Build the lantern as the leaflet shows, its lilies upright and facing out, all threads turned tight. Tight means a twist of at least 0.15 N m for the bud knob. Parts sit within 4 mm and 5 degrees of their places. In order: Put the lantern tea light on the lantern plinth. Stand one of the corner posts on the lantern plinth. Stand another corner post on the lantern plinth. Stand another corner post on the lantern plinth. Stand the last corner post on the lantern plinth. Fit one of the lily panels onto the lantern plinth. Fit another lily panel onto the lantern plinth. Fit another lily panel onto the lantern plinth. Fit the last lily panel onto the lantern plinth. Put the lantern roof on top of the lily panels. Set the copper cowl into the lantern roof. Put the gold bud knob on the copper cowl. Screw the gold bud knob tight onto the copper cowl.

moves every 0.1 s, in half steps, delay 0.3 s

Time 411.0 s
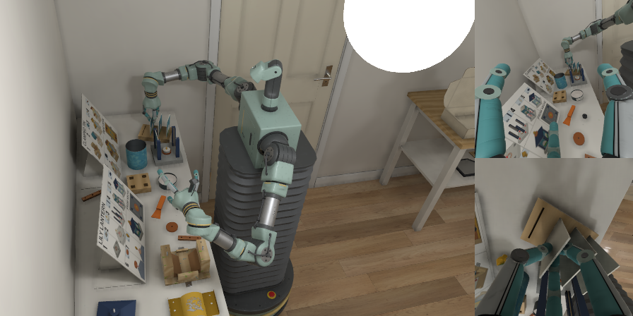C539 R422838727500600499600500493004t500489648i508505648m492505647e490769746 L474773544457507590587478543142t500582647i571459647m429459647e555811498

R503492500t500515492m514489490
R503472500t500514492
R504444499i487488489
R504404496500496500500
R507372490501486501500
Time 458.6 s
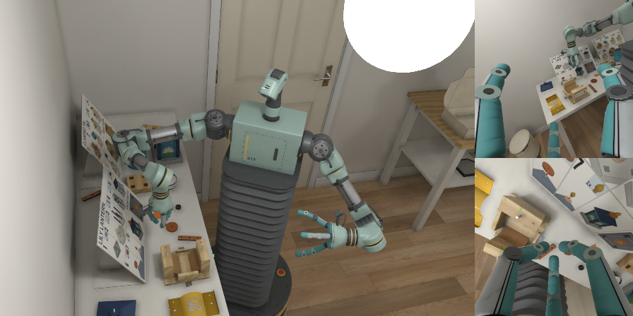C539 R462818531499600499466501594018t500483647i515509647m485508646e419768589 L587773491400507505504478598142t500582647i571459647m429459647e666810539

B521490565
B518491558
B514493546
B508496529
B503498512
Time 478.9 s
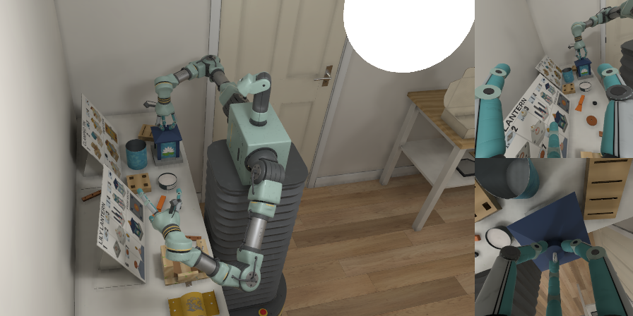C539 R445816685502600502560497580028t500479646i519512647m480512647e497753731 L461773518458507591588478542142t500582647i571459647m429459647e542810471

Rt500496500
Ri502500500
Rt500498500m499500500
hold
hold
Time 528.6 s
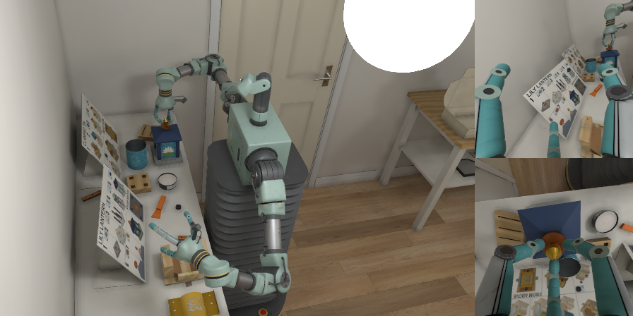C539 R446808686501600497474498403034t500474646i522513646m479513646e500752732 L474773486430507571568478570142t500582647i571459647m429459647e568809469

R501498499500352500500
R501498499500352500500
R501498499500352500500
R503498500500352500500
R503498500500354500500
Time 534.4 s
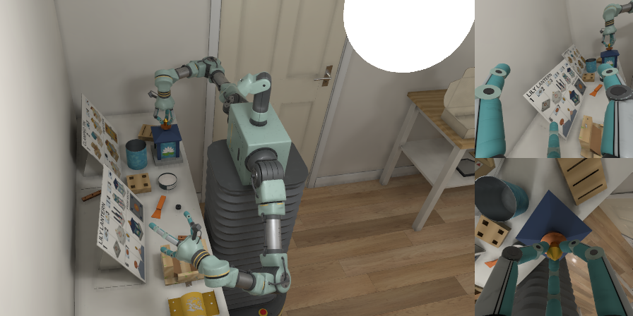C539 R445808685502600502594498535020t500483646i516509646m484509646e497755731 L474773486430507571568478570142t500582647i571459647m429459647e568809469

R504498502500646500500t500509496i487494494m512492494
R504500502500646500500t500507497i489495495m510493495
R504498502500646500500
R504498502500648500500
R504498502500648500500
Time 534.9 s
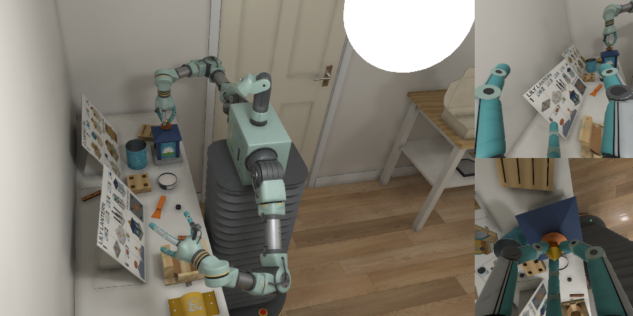C539 R446808686503600500581498442020t500482646i516509646m484509646e497754732 L474773486430507571568478570142t500582647i571459647m429459647e568809469

R504500502500648500500
R504500502500648500500t500508496i488495494m511493494
R504500502500648500500i489495495m510494495
R504498502500646500500t500509496i487494494m512493494
R504498499500646500500t500508497i489495495m510494495
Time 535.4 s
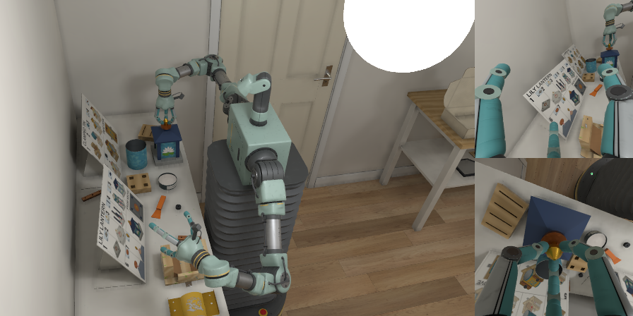C539 R446808686501600498497498400021t500482646i516509646m484509646e499752732 L474773486430507571568478570142t500582647i571459647m429459647e568809469

R504498499499640501500t500509496i487494494m512492494
R504498499499604501500t500508497i489495495m510493495
R503498500500562500500
hold
hold
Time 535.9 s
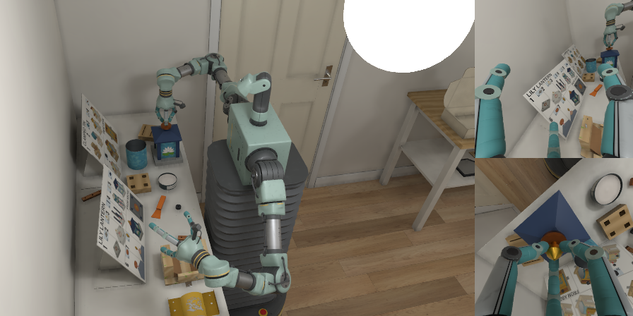C539 R446808686499600498417498445020t500482646i516509646m484509646e500751733 L474773486430507571568478570142t500582647i571459647m429459647e568809469

Rt500508496
hold
Rt500506497i492497496m508495496
Rt500502499i497499499m503498499
Rt500499500i501500500m499500500
Rt500498500i502501500m498501500
Rt500497500i503502500m497502500
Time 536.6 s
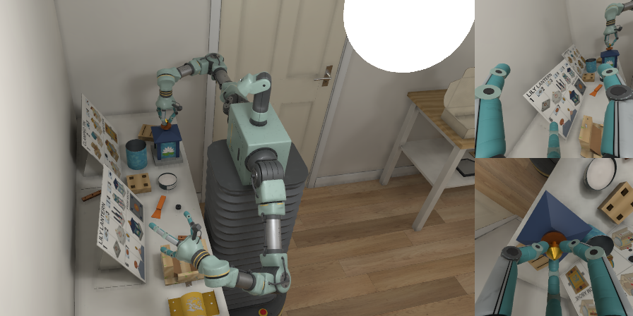C539 R446808686499600498408498461022t500481646i517510646m484509646e500751733 L474773486430507571568478570142t500582647i571459647m429459647e568809469

Rt500496500i503502500m497502500
Rt500496500i503502500m496502500
Rt500497500m497502500
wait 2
R503498500500492500500
R503498500500454500500
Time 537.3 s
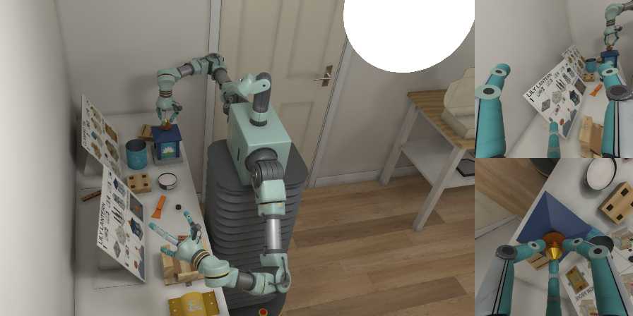C539 R446808686499600498408498461033t500475646i521512646m479512647e500751733 L474773486430507571568478570142t500582647i571459647m429459647e568809469

R503498500500410500500
R503498500500374500500
R503498500500356500500
R503498500500348500500
R503498500500344500500
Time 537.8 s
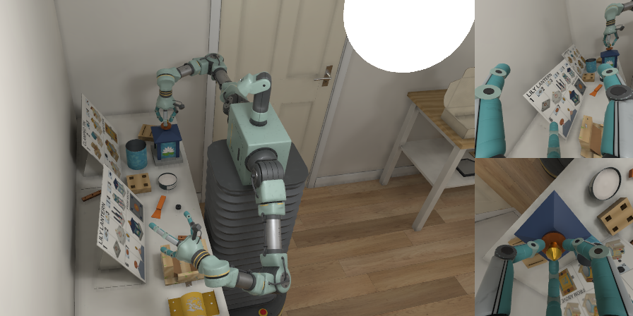C539 R446808686499600498421498438034t500475646i522512646m478513647e500751733 L474773486430507571568478570142t500582647i571459647m429459647e568809469

R501496501500344500500
R500496500500344500500
R503498500500344500500
R501498499500344500500
R503498500500344500500
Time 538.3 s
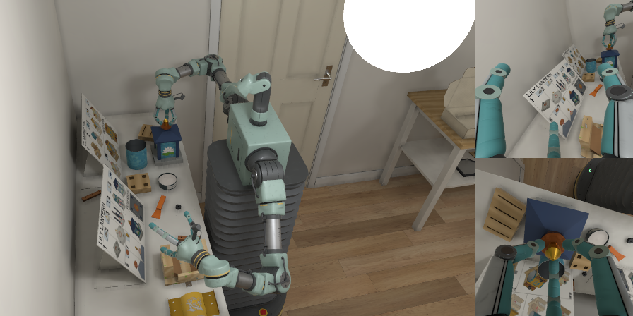C539 R446808685502600498511498401034t500475646i522512646m478513647e499752732 L474773486430507571568478570142t500582647i571459647m429459647e568809469

R503498500500344500500
R506498500500344500500
R504498499500344500500
R504498499500344500500
R503498500500344500500
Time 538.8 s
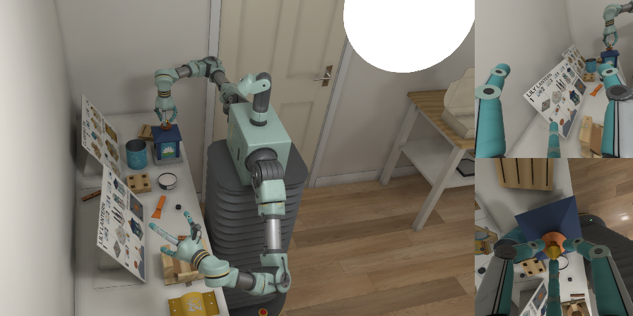C539 R446808685503600500591498458034t500475646i522512646m478513647e497755732 L474773486430507571568478570142t500582647i571459647m429459647e568809469

R504498502500344500500
R504498502500344500500
R504498502500344500500
R504498502500344500500
R504498502500344500500
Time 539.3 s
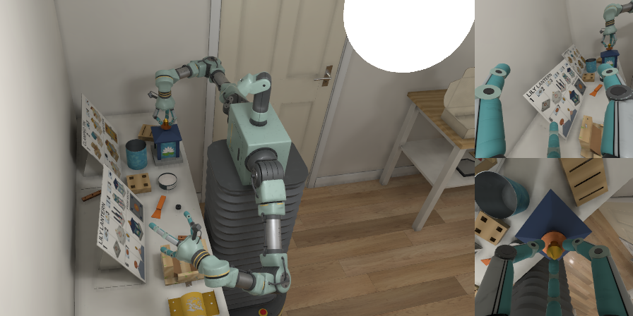C539 R446808685501600502582498557034t500475646i522512646m478513647e497755732 L474773486430507571568478570142t500582647i571459647m429459647e568809469

R504498502500352500500
R503498500500390500500
hold
hold
hold
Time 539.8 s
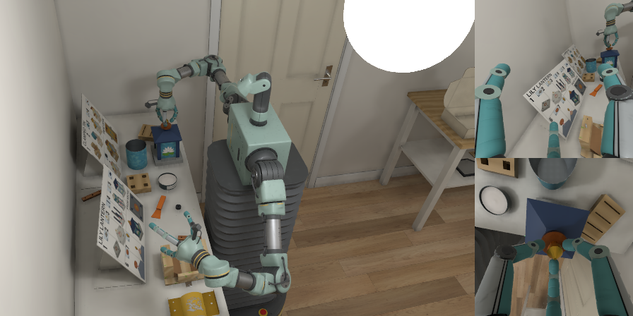C539 R446808685499600502494498600034t500475646i522512646m478513647e498753732 L474773486430507571568478570142t500582647i571459647m429459647e568809469

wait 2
R501496501
R499496501t500503500i497499500m504498500
Rt500504500i497498500
R500496500i497498500m504498500
Rt500504500i497498500m504497500
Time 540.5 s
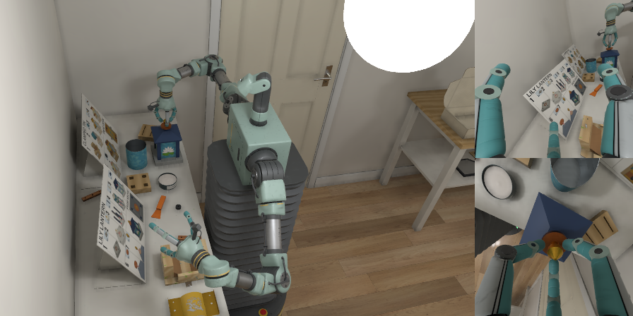C539 R446808685499600502476498597034t500475646i522512646m478513647e499753732 L474773486430507571568478570142t500582647i571459647m429459647e568809469

Rt500504500i497498500m504497500
Rt500504501i496498501m502499500
Rt500499500i499500500m500500499
Rt500508496i490494495m512493494
Rt500515492i482489488m521488487
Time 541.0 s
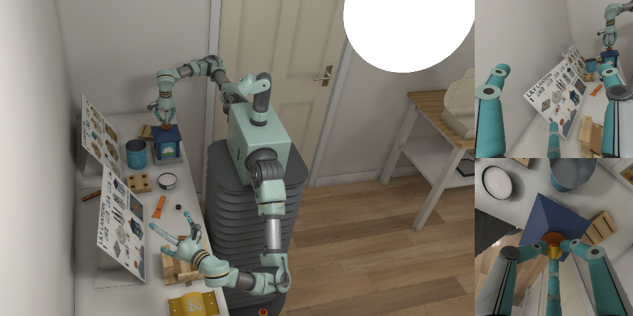C539 R446808685498600502476498597024t500481646i518510646m483510647e498753732 L474773486430507571568478570142t500582647i571459647m429459647e568809469

Rt500516492i480489488m522487487
R503498500500506500500
R503498500500542500500i481490489
R503500500500584500500m520488488
R501500501501620501500
R501500501501636501500
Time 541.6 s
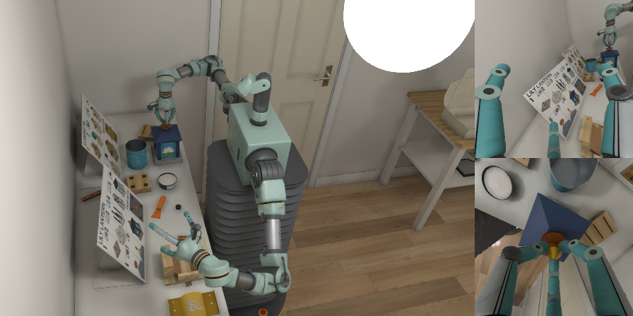C539 R446808685499600502476498597020t500483646i516508646m484509646e498753732 L474773486430507571568478570142t500582647i571459647m429459647e568809469

R501500501500642500500
R501500501500644500500
R501500501500646500500t500517492i478489487m522486486
R501500501500646500500t500519490i476488484m525484483
R501500501500646500500t500518491i477488486m523485485
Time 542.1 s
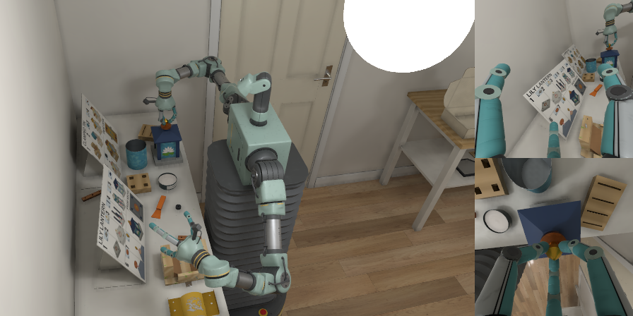C539 R446808685500600503545498589020t500483646i516508646m485509646e497755732 L474773486430507571568478570142t500582647i571459647m429459647e568809469

R503500503500640500500t500515492i480490488m521486487
R503500503501604501500t500517491i477488486m524485485
Rt500520489i475487483m526484482
Ri473486482m527483481
Rt500521488
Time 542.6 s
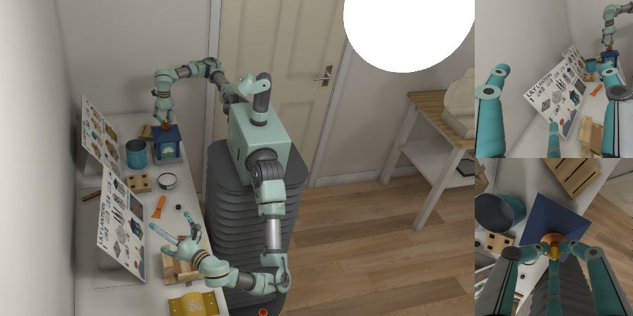C539 R445808685503600501599497514019t500483646i516509646m485509646e497756731 L474773486430507571568478570142t500582647i571459647m429459647e568809469

hold
hold
R503500500500540500500
R503500500500572500500
R503500500500572500500
